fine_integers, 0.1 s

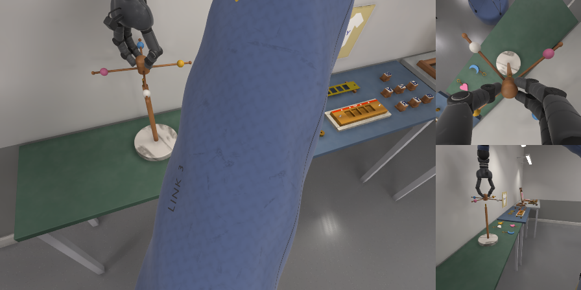R 824 49 401, 2 1 -100, 31 95 1, 23, tips 0 -24 176, 15 21 178, -15 23 178. Base. Camera 247 -264 862, 59 7 -80, 21 -98 6
82379,4914,40071,4922,30855,167,2302,0,-2353,17634,1517,2066,17775,-1517,2330,17811,0,0,0

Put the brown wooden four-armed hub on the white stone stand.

81604,5121,39057,4791,30892,372,790,0,-1666,17401,1517,1683,17677,-1517,1463,17532,-3,-1,3
